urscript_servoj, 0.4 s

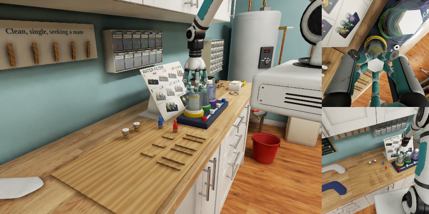R joints 18 36 103 0 41 169, 566 -164 179, 0 1 -100, -99 13 0, 34, tips 0 -24 145, 23 -7 145, 14 21 146, -15 21 146, -24 -9 146. Torso joints 889. Base. Camera 20 645 416, 66 -68 -33, -72 -69 -3
servoj([0.3182, 0.6216, 1.8051, 0.0074, 0.7184, 2.9509])
rq_move(199)
set_thumb([0.000, -0.024, 0.145])
set_index([0.023, -0.007, 0.145])
set_middle([0.014, 0.021, 0.146])
set_ring([-0.015, 0.021, 0.146])
set_little([-0.024, -0.009, 0.146])
set_torso([0.889])
set_base([0.000, 0.000, 0.0000])

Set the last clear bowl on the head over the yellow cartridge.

servoj([0.3165, 0.6077, 1.8077, -0.0002, 0.7259, 2.9582])
rq_move(196)
set_thumb([0.000, -0.025, 0.145])
set_index([0.024, -0.007, 0.145])
set_middle([0.015, 0.021, 0.146])
set_ring([-0.015, 0.023, 0.146])
set_little([-0.025, -0.009, 0.146])
